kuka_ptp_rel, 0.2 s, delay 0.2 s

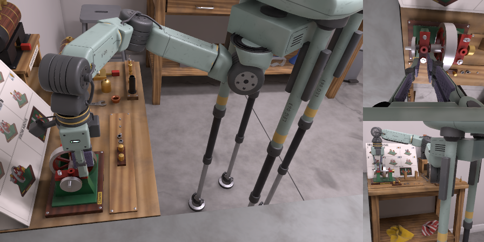R joints 48 106 -82 86 -74 99 70, 773 -29 117, 0 0 -100, -50 -87 0, 18. Torso joints 590. Base. Camera 955 425 666, -56 -51 -65, -73 68 9

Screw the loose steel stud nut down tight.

PTP_REL {A1 -0.04, A2 1.82, A3 -1.99, A4 -0.33, A5 1.81, A6 -1.85, A7 22.18}
GRIP(9.7)
